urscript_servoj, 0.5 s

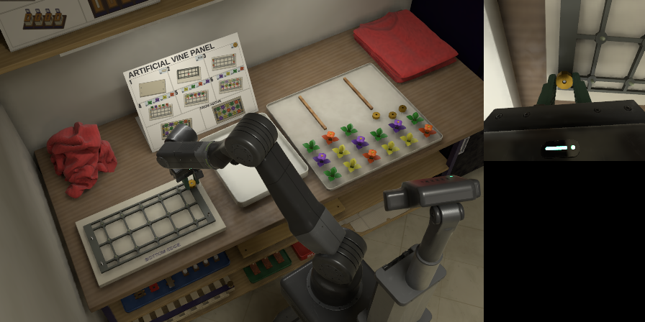R joints -27 44 77 0 59 -156, 579 185 45, 0 -1 -100, -5 100 -1, 26. Torso joints 411. Base. Camera -439 561 1520, 53 -30 -79, -55 -84 -5
servoj([-0.4639, 0.7664, 1.3400, -0.0084, 1.0381, -2.7235])
rq_move(196)
set_torso([0.411])
set_base([0.000, 0.000, 0.0000])

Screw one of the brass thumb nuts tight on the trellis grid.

servoj([-0.4613, 0.7654, 1.3397, -0.0015, 1.0392, -2.2459])
rq_move(210)
set_base([0.000, 0.000, -0.0004])
